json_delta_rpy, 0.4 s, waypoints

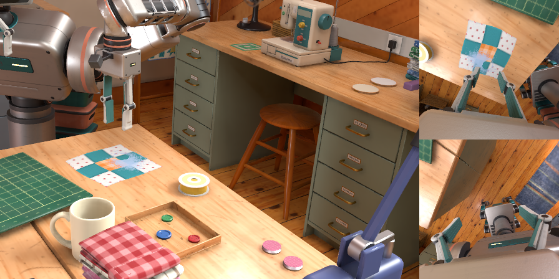R 414 61 194, 0 0 -100, 0 -100 0, 144. L 537 481 105, -1 0 -100, -47 -88 0, 50. Camera 1769 878 630, -91 -12 -40, -16 98 7

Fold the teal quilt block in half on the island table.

{"right": {"position": {"x": 0.1, "y": -0.1, "z": -0.2}, "rotation": {"roll": 0.0, "pitch": 0.1, "yaw": 0.0}}, "left": {"position": {"x": 37.7, "y": 2.8, "z": -76.7}, "rotation": {"roll": 0.0, "pitch": -0.7, "yaw": -8.1}}}
